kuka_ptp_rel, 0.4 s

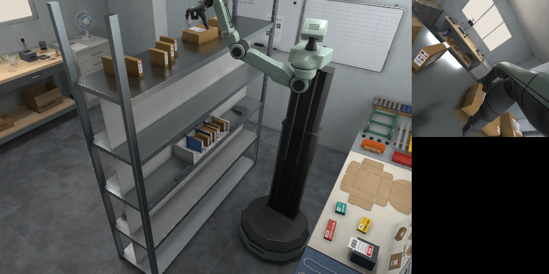R joints 75 104 55 -21 -111 -11, 200 -691 924, -25 -19 -95, 11 -98 17, 99, tips 20 -18 146, 27 50 77, 5 149 145, -13 45 71. Torso joints 827. Base. Camera 1677 585 1440, -63 -51 -58, -63 77 1

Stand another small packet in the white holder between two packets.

PTP_REL {A1 -0.09, A2 -0.01, A3 0.04, A4 -0.09, A5 -0.03, A6 0.00}
SET_base({forward 66.9, left 1.1, turn_left 2.01})
